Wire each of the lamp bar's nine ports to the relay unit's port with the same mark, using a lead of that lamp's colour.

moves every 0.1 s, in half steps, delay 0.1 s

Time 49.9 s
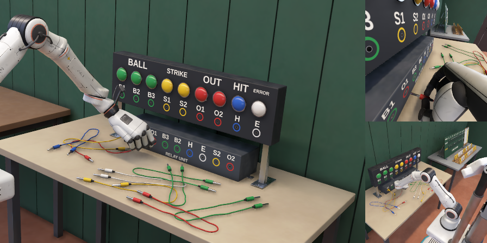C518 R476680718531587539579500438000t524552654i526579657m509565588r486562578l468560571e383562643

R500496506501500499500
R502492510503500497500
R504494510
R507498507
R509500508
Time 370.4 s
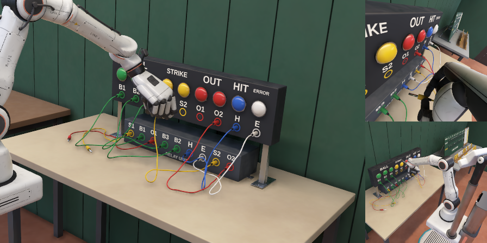C518 R491639688510595529587506450000t525550654i526577656m509564589r486561579l469559572e390537612

R526508536519520477500
R529516542512510487500
R531520540506504494500
R526516533503502497500
R516510521
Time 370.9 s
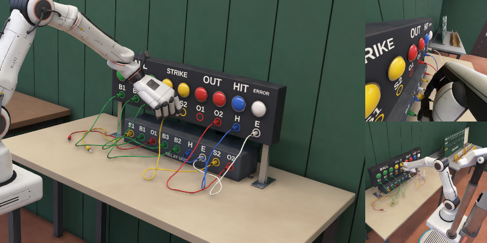C518 R500641700529588538579500438000t525550654i526577656m509564589r486561579l469559572e394542621

R506504508
Rt503515493i503487493
Rt502510496i501491496m500500499l500501499
Rt501507497i500494497
Ri500493497
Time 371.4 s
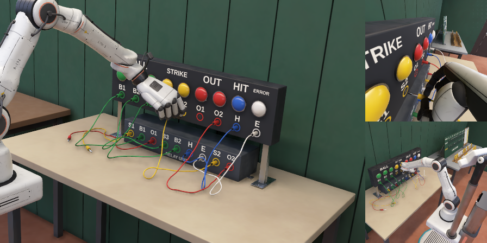C518 R502642703530587538578500438000t526550654i527578657m509564589r486561579l469559572e396544623

Rm500500501
Rl501499500
R503498500500498500500
R506496503499498501500
R507498504499498501500
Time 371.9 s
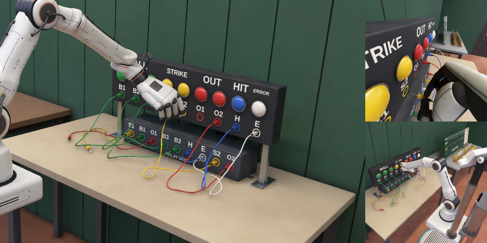C518 R503642703530587538579500439000t526550655i526578657m509564589r486561579l469559572e396544623

R506500506
R506500508
R507498510
R509498511
R509496511
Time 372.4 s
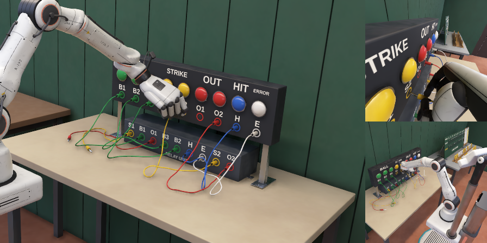C518 R505642705529588538579500439000t526550654i526578657m509564589r486561579l469559572e398545625

R504496507
hold
R500498500
hold
Rt501508496i501492496l500500501
R503500503t502512495i502489494
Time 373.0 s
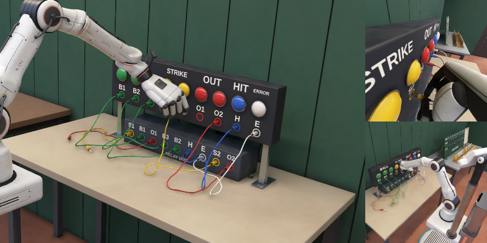C518 R506641707529588538579500439000t526550654i526578657m509564589r486561579l469559572e399546626

R507500510t502512494
R512502514t502515493i503486492l501500500
R512502517t503518491i504484490
R512500517t503520490i504481489
R513500518t505523488i505479487
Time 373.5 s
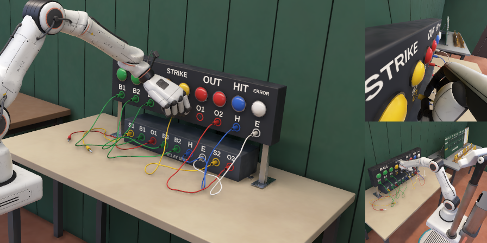C518 R508641709529588538579500439000t525551654i526578657m509564589r486561579l469559572e400548628

R512500517t505525486i505477485
R509500514t505526486i505476484
R507500513
R510500512t504526486i506475483
hold
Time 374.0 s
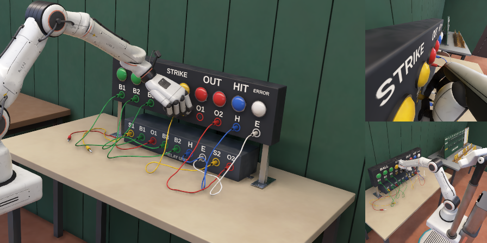C518 R509642711529588538579500439000t524551654i526578657m509564589r486561579l469559572e401549629

R509500511
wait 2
R503500506t503516493i503484491
R501498501t501503499i501497499
R500498500t500499500i500501500
R499500499t500498500i499502500
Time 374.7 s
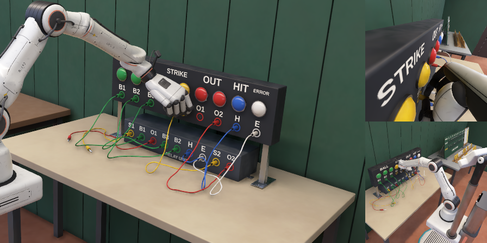C518 R509641711529588538579500439000t523551654i527578657m509564589r486561579l469559572e401549629

R497502497t500498500i499502500
R496500493t500497500i499502500
R490490485t501493500i499510499m500499505r500498503l501498503
R481478474t501488500i498515499m500499508r500499505l500498505
R469462460t500486500i498516499m500499508r500495507l501496505
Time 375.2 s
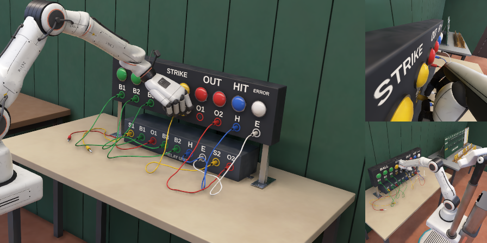C518 R508640709529588538579500439009t523544654i525586657m509563592r486560581l469558574e399546626

R462452453503500503500t500492500i499509500m500500508r500498508l501498507
R461458463517504514500t500498500m500499508r500500506l501500505
R461474477533508526500r500501505l501500505
R457486487540508533500m500500503
R450490494543508533500r500499502l500500502
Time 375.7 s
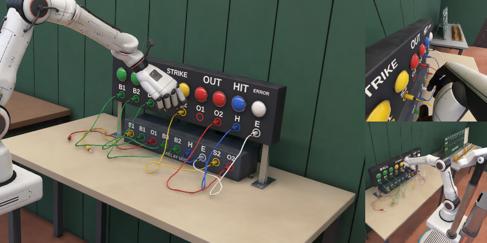C518 R498631701523584549577515438024t523535654i524598656m509562604r486558591l470556582e392538615

R445496500546508533500m500500501r500499502l500500501
R438502504546506530500
R430508510542502523500
R420514512537498516500
R410524514526484502500
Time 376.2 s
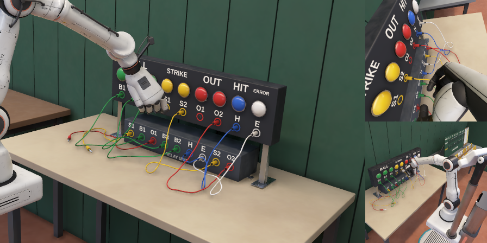C518 R481629704507561579563558449024t523535654i524598656m509562605r486557594l470555584e384533603

R403532512511468486500
R404536511499460475500
R413534511492458468500
R418532511489456465500
R421532510491456466500
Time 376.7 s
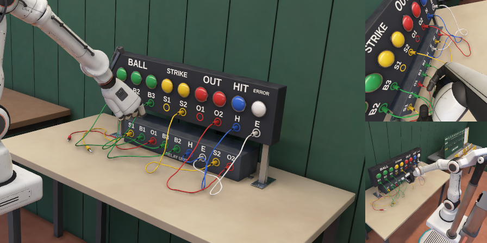C518 R456637708492555583582551474024t523535654i524598656m509562605r486557594l470555584e375531596

R424534510491456466500
R422538512488456466500
R421540513488458466500
R421546516488458466500
R423558520486458468500
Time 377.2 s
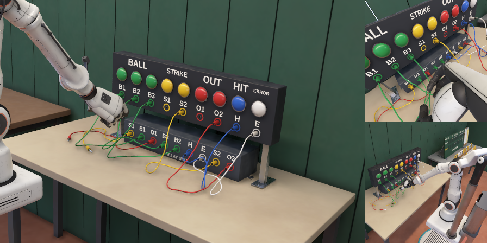C518 R435647710480568570598519509024t523535654i524598656m509562605r486557594l470555584e373531595

R426570523485458472500
R437584528484466479500
R453594532484478488500
R471588536489486495500
R485574533491494497500
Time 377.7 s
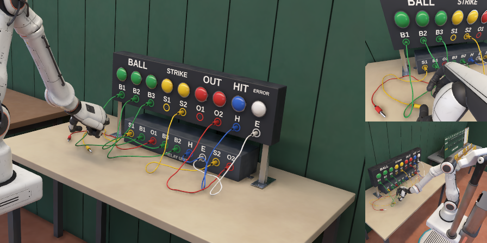C518 R417668716478583552592500539024t523535654i524598656m509562605r486557594l470555584e378534612

R496554527494498497500
R499536521
R500518511
R500506503500500500500
hold
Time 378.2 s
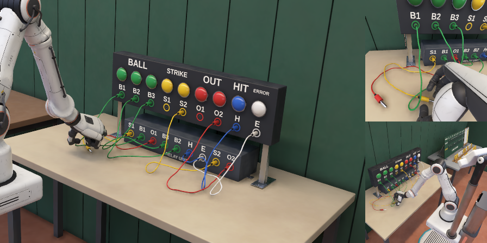C518 R415682723478585547591500542024t523535654i524598656m509562605r486557594l470555584e382541626

R501500499
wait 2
R510512504500496500500t501506500i500495500
R519526509500492500500
R517530511i501495500
R510528507i501495500
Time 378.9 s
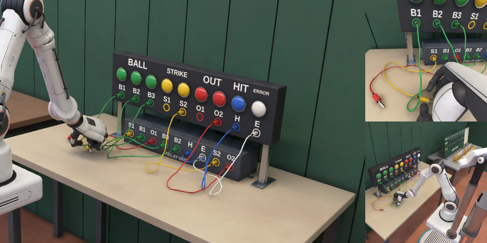C518 R418686724476586546589500546017t524540654i524594656m509562605r486557594l470555584e386544630

R504524501500500500500i500495500
R501522499t500501500i500495500
R500516497t500503500i500495500
R501510499t500503500i500495500
Rt500504500i500495500
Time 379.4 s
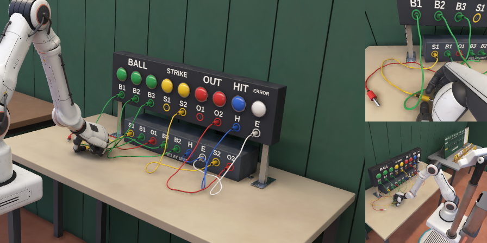C518 R419691725476586546589500546011t524542654i525588656m509562605r486557594l470555584e388547633

R497508497i501496501
Rt500504501i501496501
R497508497t499504501i500496501
Ri500495500
Rt499504500i500495500
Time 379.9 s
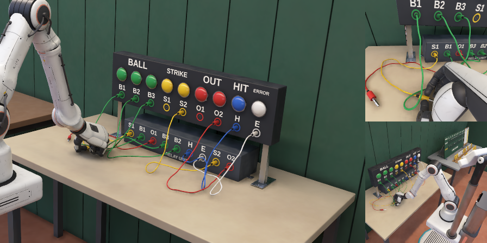C518 R419691725476586546589500546003t525547654i526581657m509562605r486557594l470555584e388547634

R499510499t499500500i500499500
Rt500507498i501494497m500500498r500501498l501501499
Rt500513495i502488494m500499495r500500496l501501496
R497510497t501517493i503485492r500500496
Ri503485492m500500495r500500496l501501496
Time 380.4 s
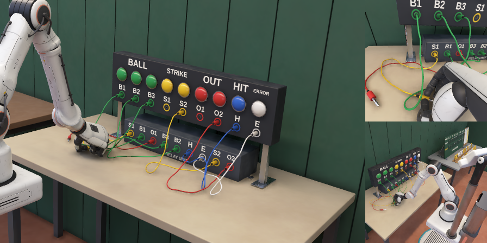C518 R419691725476586546589500546000t526549654i526577656m509561602r486557591l470556582e388547634

R499504499m500500495r500500496l501501497
R499488499m500500496r500500496l501501497
R498466496t501516493m500500496r500501496l500501497
R496438490506498497500t501515494i502487493m500500496r499501496l500500497
R492420482513492493500t501510496i502491496m500500496r499501496l500501497
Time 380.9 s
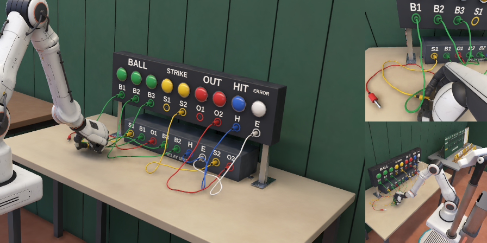C518 R418684724477585547589499546000t525550654i526577656m509561594r486558584l470558576e385543628

R492402476521482484500t501509497i502492497m500501496r499501496l500501497
R498394473526474478500t501511496i502490495l500501497
R508404472526464475500t502513495i502488494m500502498r500502498l500501498
R516422471525458474500t502515493i502486492r500502499
R522452465518454476500t502516492i503484491r500502499
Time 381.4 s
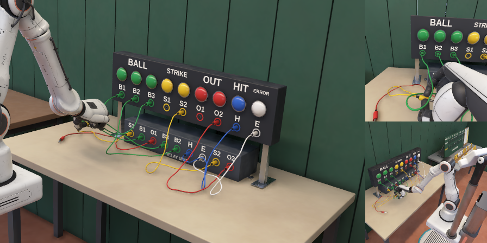C518 R419659718481579558574473562000t524550655i527577657m509563590r486559580l469559572e381535611

R527474454512452478500t502518491i503483490r499502499
R533494443507452484500
R535508431501452487500
R539520418497450489500
R540528408491448492500
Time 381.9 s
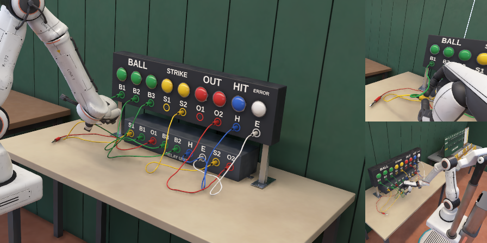C518 R428656700470580551530457585000t524550655i527577657m509564589r485561579l469560572e394536605

R544536401486448495500
R547542398479450496500
R550548401472456501500
R553556410468466505500
R556570421461474509500
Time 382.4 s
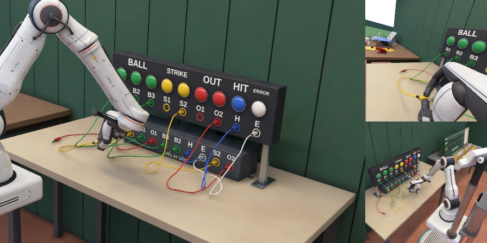C518 R439666675457587523494472596000t524550655i527577657m509564589r485561579l469560572e409543604

R552576439459484511500
R540576464463494509500
R525570482473498505500
R511556494484500502500
R503540500
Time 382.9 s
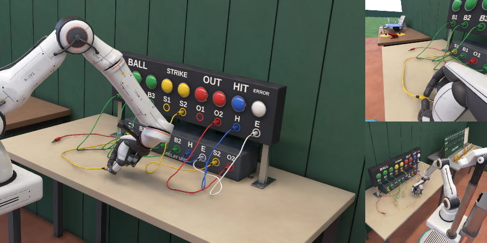C518 R449685662448585494486499599000t524550655i527577657m509564589r485561579l469560572e426557609

R500522500
hold
Rt502516492i503485491m500501499
Rt501511495i501489494
Rt501509496i497491495
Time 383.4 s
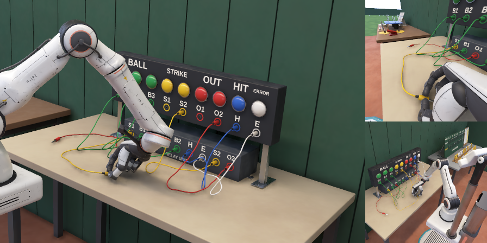C518 R449689662448585493487500599000t524550655i534577658m509564589r485561579l469560572e428560610

Rt502505498i496494497
R499504499t501501500i504498499
R499508499t501499500i506500500
Rt500498500i504501500
R500504500t500497500i502503500
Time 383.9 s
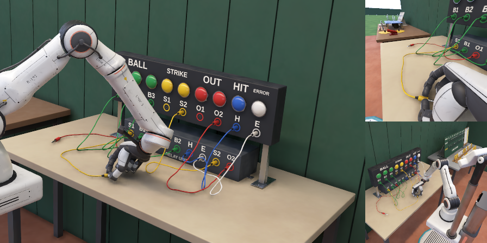C518 R449690662449585493487500599000t524550655i532577658m509565588r485561579l469560572e429560610

Rt500497500i502503500
Rt501494499i499510499m500498507r500499502l500499502
Rt500493499i495510499m500497510r500497509l501497508
Rt500496500i493508499m499498512r500498506l501498505
Rt500501500m499500509r500499504l501498507
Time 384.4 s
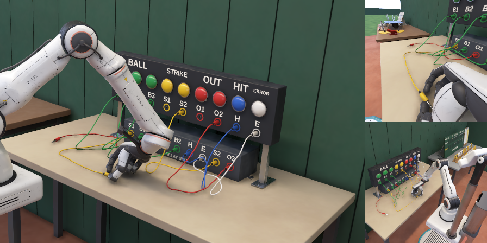C518 R449690662449585493487500599012t524542654i530588657m509562597r485558585l469557577e429560610

Ri497500500m500500506r501497505l501499506
Ri498500500
Rm500500502r500499504
R499492499t500496500i499504499r500501502
R500476500t499490500i498509499r500501502l500500501
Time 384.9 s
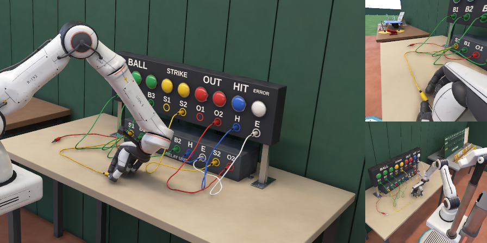C518 R449690662448585493487500599011t524544655i525590657m509562605r486556591l470556584e429560610

R500460500501498499500r500501502
R497448497503492497500i499505500
R494448494504482493500
R493462493510464487500
R490474490512452484500
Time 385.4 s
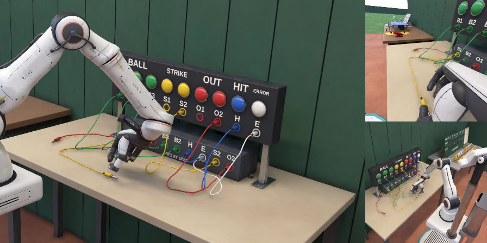C518 R449678661454588490476498597025t523534655i524599656m509562605r486557594l469556585e423554608

R487480490511448486500
R487480490508446488500
R487484490505444489500
R487488490501444490500
R487494490498446493500
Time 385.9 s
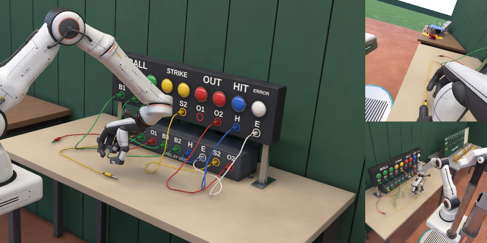C518 R447673658475595480432497573025t523534655i524599656m509562605r486557594l469556585e418552612

R487498490494444494500
R486502489490444496500
R487506490487446496500
R488510492487446496500
R490512496486446498500
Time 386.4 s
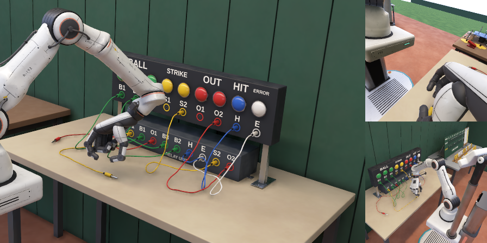C518 R444673655495593465404505528025t523534655i524599656m509562605r486557594l469556585e415553621

R493514499487446499500
R499516504490446499500
R502518510493444502500
R506518517496444504500
R512518522497446506500
